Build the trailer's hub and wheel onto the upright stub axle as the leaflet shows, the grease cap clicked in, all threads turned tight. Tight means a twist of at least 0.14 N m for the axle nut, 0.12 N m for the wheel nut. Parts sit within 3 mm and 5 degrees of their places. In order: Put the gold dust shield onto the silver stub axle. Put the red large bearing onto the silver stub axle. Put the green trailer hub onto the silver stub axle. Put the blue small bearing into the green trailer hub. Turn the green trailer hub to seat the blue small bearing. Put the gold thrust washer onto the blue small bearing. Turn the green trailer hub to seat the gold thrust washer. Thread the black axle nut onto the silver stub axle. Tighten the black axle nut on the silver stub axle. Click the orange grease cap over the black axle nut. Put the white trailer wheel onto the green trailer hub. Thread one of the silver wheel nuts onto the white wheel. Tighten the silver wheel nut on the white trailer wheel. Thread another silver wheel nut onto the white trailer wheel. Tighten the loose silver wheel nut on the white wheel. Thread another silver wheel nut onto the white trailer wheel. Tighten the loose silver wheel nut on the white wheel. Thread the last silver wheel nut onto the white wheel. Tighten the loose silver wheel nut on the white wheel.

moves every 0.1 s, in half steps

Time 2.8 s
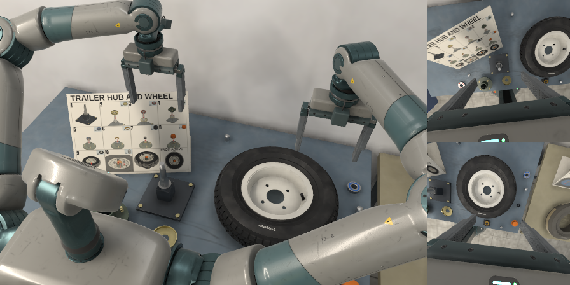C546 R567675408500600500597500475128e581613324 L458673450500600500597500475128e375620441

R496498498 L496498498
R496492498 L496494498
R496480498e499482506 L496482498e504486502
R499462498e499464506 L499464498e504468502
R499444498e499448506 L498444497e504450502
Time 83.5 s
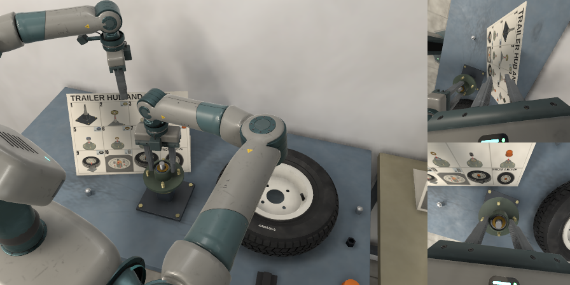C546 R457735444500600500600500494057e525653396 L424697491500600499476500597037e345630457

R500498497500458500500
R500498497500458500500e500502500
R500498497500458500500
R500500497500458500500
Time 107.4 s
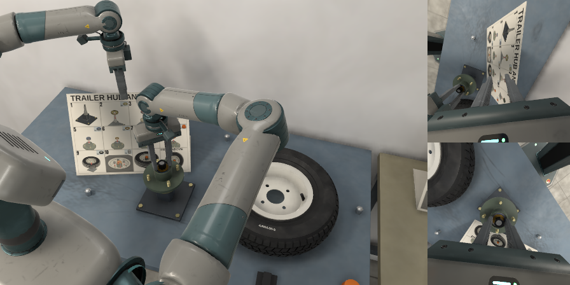C546 R457730444500600500413500451036e524643395 L423697491500600499476500597037e345630457

R502498496500350500500e500516503
R500498497500352500500
R500498497500352500500
R500498497500352500500
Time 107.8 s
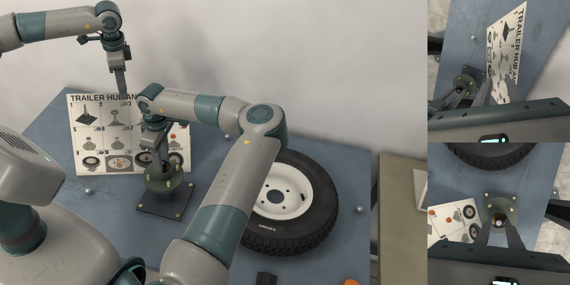C546 R457730444500600500479500402036e524645395 L423697491500600499476500597037e345631457

R500498497500352500500
R500498497501352502500
R500498497500376500500
R502498496500420500500
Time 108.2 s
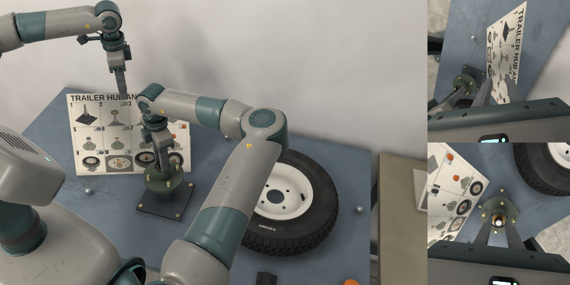C546 R457730444500600500556500417036e525648395 L423697491500600499476500597037e345630457

R500498497
hold
hold
hold
R500498497500500500464
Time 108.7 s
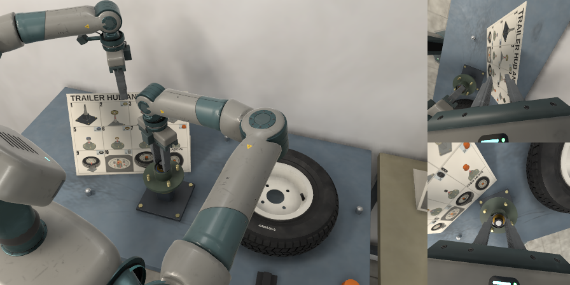C546 R457730444500600500569500428036e525649395 L423697491500600499476500597037e345630457

hold
hold
hold
hold
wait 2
